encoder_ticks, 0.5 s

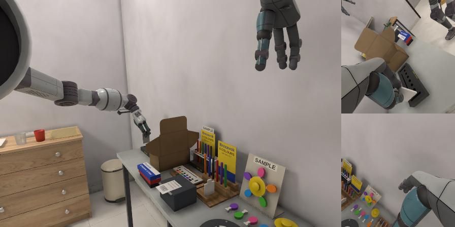R joints 2 119 12 117 93 -48 41, 601 -415 546, 0 0 -100, 100 0 0, 119, tips 21 -14 152, 30 130 154, 6 130 155. L joints 71 43 -61 38 114 -78 -126, 797 492 115, 33 -8 -94, 19 98 -1, 1, tips 22 -45 153, 30 -66 155, 5 -67 154. Torso joints 551. Base. Camera 77 -639 542, 63 75 -21, 76 -65 -4
2072,3407,2184,3380,3109,1502,2513,119,21,-14,152,30,130,154,6,130,155,2855,2542,1355,2476,3346,1155,610,1,22,-45,153,30,-66,155,5,-67,154,551,0,0,2048

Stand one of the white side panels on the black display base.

2072,3407,2184,3380,3109,1502,2513,119,21,-14,152,30,130,154,6,130,155,2854,2532,1362,2457,3353,1143,603,0,23,-59,148,30,-58,151,6,-63,152,551,0,0,2048
